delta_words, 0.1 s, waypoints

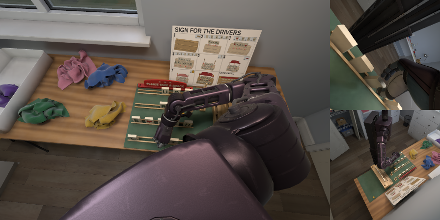R -21 583 146, -37 93 10, -11 6 -99, 26, tips 12 20 104, 19 58 105, 5 58 105, -8 34 55, -18 33 50. Base. Head -32 64. Camera 655, 0 90 44, 100 0 0

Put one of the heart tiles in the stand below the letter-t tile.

R down 12 tipaway 0t500500500i500500500m500500500l501500499 B500501500 E501500
